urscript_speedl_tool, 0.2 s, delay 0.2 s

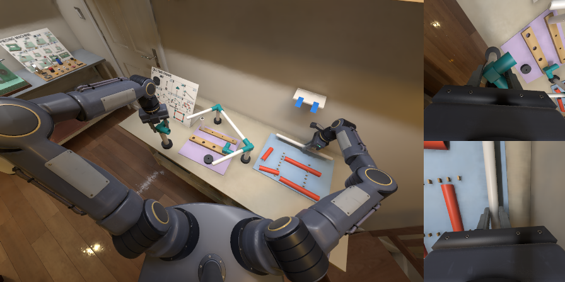R 570 718 475, -21 97 15, 56 -1 83, 20. L -243 512 445, 0 100 0, 95 -1 31, 50. Base. Camera 775, 0 81 59, 100 0 0

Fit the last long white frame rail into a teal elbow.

speedl(in_tool([0.042, -0.170, -0.050, -0.17, 0.00, 0.64]), a=5) # right
rq_move(255) # right
speedl(in_tool([0.000, 0.000, 0.000, 0.00, 0.00, 0.00]), a=5) # left
rq_move(162) # left
set_base([0.000, 0.000, 0.00])
